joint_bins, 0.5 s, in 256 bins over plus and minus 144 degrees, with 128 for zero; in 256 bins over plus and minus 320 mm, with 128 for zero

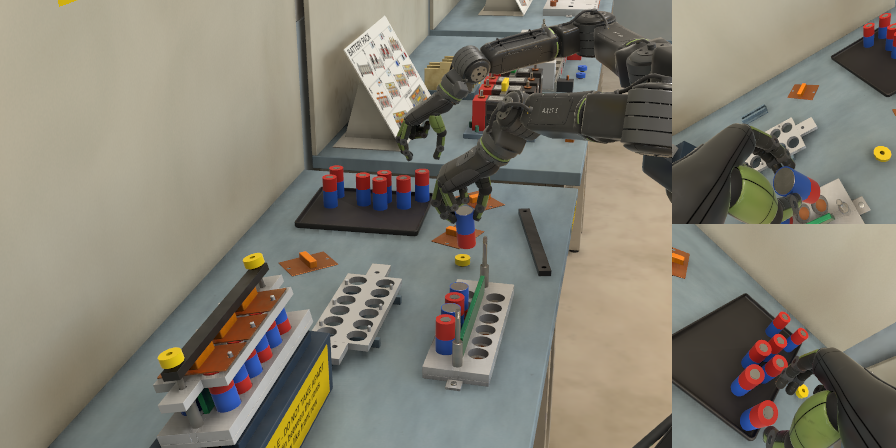R joints 75 97 -82 107 69 -52 38, 415 -525 116, 0 2 -100, 94 -33 -1, 44, tips 15 17 124, 23 76 125, 6 76 125, -10 40 66, -22 39 60. L joints 111 22 -108 105 78 -50 69, 470 -41 180, -12 -14 -98, -90 43 5, 24, tips 15 -27 124, 24 -66 125, 7 -66 126, -10 -43 56, -22 -41 51. Torso joints 432. Base. Camera 922 1377 822, -15 -90 -40, -98 18 -4

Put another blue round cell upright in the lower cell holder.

127 128 127 128 127 130 129 117 128 128 128 128 128 128 128 128 128 128 128 128 128 128 128 125 124 123 130 115 128 131 23 128 128 128 128 128 128 128 128 128 128 128 128 128 128 128 128 128 128 128
